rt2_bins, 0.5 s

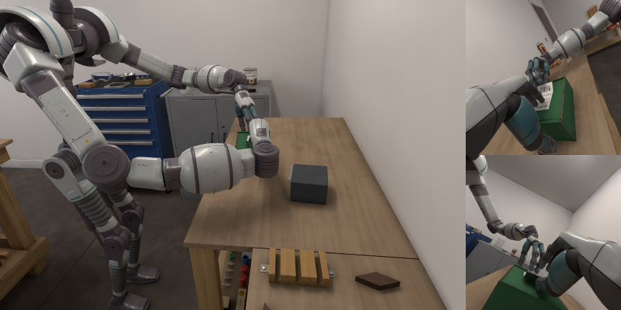R 718 -77 117, -7 82 -57, 4 57 82, 23, tips 21 36 153, 30 79 155, 6 80 154. L 684 65 94, 13 -28 -95, -41 86 -31, 90, tips 21 -3 153, 30 -113 155, 6 -113 155. Base. Camera 732 -1095 559, -9 89 -45, 100 7 -6

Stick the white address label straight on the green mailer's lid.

0 128 128 128 128 128 128 207 128 128 129 128 128 128 128 128 128 132 122 130 138 131 115 46 128 133 128 128 123 128 128 124 128 128 128 128
